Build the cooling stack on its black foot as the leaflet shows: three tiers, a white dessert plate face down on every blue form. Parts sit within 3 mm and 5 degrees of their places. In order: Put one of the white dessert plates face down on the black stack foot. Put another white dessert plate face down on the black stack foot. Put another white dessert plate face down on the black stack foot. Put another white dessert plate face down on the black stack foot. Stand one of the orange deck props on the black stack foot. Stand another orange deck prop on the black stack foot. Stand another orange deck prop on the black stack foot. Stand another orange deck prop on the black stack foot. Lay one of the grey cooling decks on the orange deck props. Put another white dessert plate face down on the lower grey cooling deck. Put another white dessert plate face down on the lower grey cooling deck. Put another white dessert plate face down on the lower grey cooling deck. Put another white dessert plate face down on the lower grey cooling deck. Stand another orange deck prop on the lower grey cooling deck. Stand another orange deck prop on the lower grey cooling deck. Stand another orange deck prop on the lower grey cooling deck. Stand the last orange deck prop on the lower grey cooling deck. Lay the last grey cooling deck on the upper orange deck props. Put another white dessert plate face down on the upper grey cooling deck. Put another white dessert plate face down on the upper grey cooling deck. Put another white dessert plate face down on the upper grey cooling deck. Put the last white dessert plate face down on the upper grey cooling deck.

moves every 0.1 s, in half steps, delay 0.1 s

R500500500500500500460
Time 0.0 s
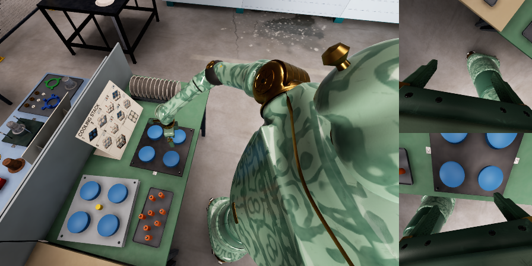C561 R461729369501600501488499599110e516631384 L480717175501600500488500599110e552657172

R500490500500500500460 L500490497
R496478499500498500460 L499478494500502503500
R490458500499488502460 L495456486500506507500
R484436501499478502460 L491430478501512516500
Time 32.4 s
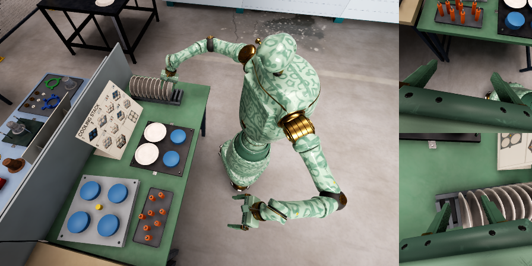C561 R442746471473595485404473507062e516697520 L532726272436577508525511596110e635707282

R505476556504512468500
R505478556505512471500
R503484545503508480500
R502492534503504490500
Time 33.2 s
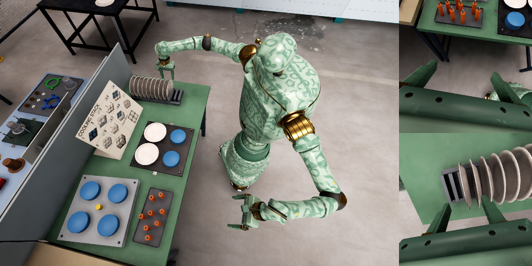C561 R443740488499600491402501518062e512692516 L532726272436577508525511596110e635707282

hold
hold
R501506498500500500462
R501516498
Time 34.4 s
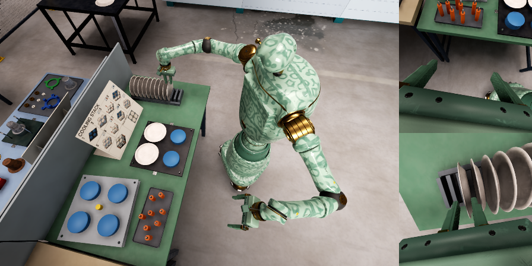C561 R443750487499600491402501518024e512696515 L532726272436577508526511596110e635707282

hold
hold
R500498500500500500476
hold
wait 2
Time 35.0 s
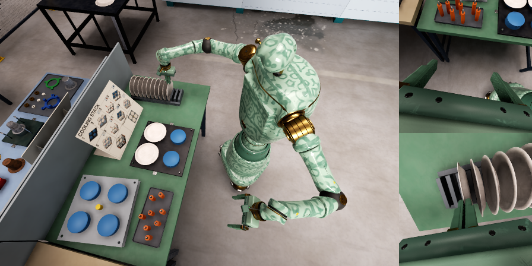C561 R443750487499600491402501518001e512696515 L532726272436577508526511596110e635707282

R502498501
R502486501
R500468500
R500440500
R502422494
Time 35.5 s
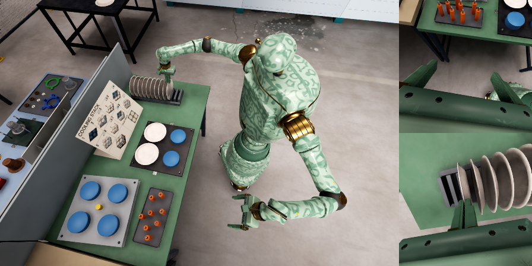C561 R443745487499600491402501518001e511693516 L532726272436577508525511596110e635707282

R508426466500498507500
R514442435499496517500
R519468416502494524500
R520492405501492528500
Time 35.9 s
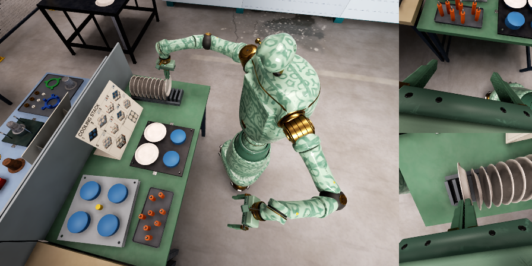C561 R445731477490599492402492516001e512690517 L532726272436577508525511596110e635707282

R519508402500492530500
R519514402499492532500
R519516399499492532500
R519520402500494530500
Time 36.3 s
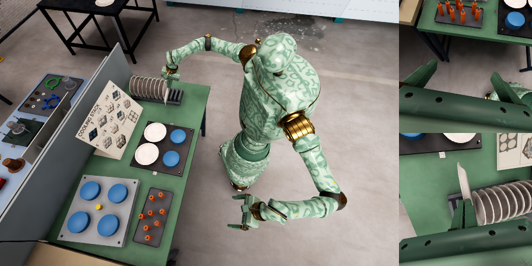C561 R449733455468594491406468510001e511695515 L532726272436577508526511596110e635707282

R519524402500494530500
R518524403499492532500
R520526405499492532500
R520526405500492530500
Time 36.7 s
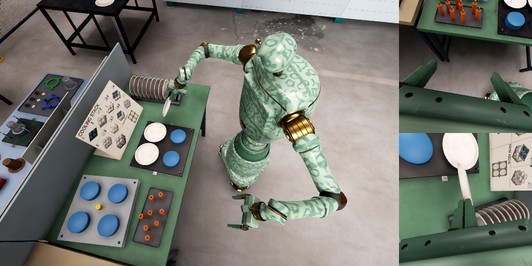C561 R453738434447584489415447506001e507704505 L532726272436577508525511596110e635707282

R520528405501492531500
R520530405500494533500
R520528407500494533500
R520530407501492531500
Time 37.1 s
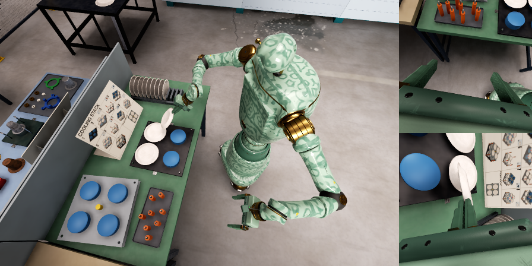C561 R457744412429569486430429501001e505717489 L532726272436577508525511596110e635707282

R520532407501492531500
R520532407500492533500
R520534407500492533500e509532419
R522534409501494531500e510526417
